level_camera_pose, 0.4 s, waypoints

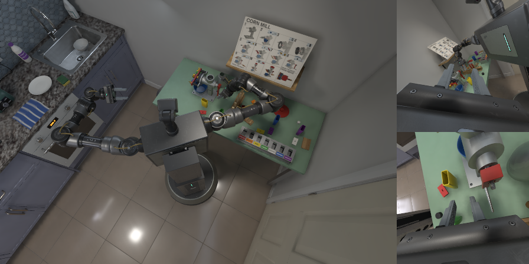R 103 1340 850, -50 85 13, 50 17 85, 33. L -499 1059 701, 100 0 -3, -2 74 -67, 41. Base. Camera 1489, -4 92 38, 100 5 0
R526835462450585513550517585033 L375765425600500497498574433041 B500500500

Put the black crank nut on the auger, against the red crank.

R517833454471595492555524580038
